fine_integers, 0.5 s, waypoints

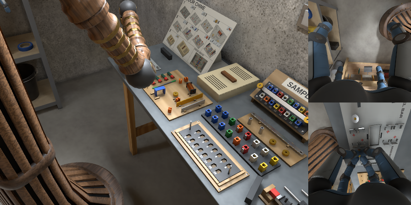R 583 -20 40, 0 0 -100, 20 -98 0, 6, tips 0 -12 176, 14 -2 176, 1 13 176, -15 -1 176. L 292 655 277, 0 0 -100, 39 -92 0, 195, tips 0 110 179, 110 0 179, 0 -110 179, -110 0 179. Base. Camera -300 -780 788, 61 43 -66, 57 -82 0
58258,-1964,4021,31250,3219,-25,622,0,-1248,17554,1369,-164,17601,137,1334,17603,-1500,-70,17605,29238,65454,27667,-30784,-6176,16,19540,0,10977,17882,10985,0,17878,0,-10983,17879,-10982,0,17879,0,0,0

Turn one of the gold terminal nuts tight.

58256,-1933,3654,29809,-9885,-67,0,0,-737,17251,322,34,17014,-9,340,17009,-449,38,16991,29283,65444,27668,-30772,-6174,40,19540,0,10979,17881,10987,0,17877,0,-10987,17877,-10987,0,17877,-4,7,1
